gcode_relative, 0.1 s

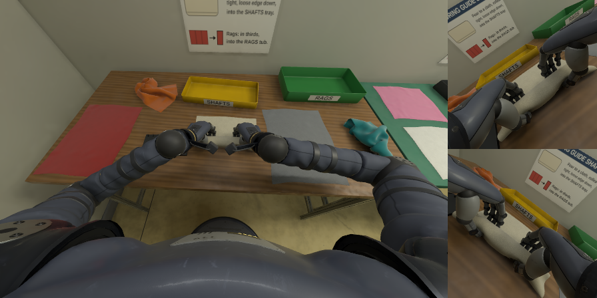R 455 -33 869, 18 20 -96, 95 21 22, 31, tips 16 26 123, 21 72 125, 4 72 125, -13 72 121, -28 70 109. L 454 75 869, 17 -20 -96, -96 21 -21, 31, tips 16 -26 124, 21 -75 125, 4 -71 125, -13 -69 122, -28 -71 109. Base. Head 3 58. Camera 118 4 1351, 53 3 -85, 5 -100 0

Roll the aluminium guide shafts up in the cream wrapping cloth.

T1 G91 G1 X0.0 Y0.1 Z0.6 A0.0 B0.4 C0.0 S14.9
T2 G91 G1 X0.1 Y-0.4 Z0.5 A0.0 B0.5 C0.0 S7.5
T2 M100 (thumb) -0.2 -2.1 -0.3
T2 M100 (index) 0.0 1.6 -0.5
T2 M100 (middle) 0.0 1.4 0.1
T2 M100 (ring) 0.0 1.9 0.0
T2 M100 (little) -0.1 1.5 0.0
